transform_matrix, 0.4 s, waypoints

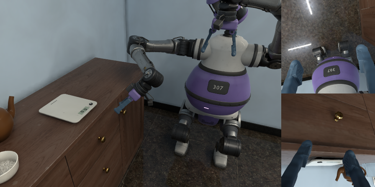R 613 -418 249, 29 -64 -71, 96 19 22, 60. L 442 -51 510, 0 0 -100, 0 -100 0, 100. Camera 1236 -69 753, -79 -32 -52, -37 93 0
right matrix: 0.005 0.958 0.286 0.613 0.745 0.187 -0.641 -0.418 -0.668 0.217 -0.712 0.249; gripper: 0.060
left matrix: 1.000 0.000 0.000 0.442 0.000 -1.000 0.000 -0.051 0.000 0.000 -1.000 0.510; gripper: 0.100

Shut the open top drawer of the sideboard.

done
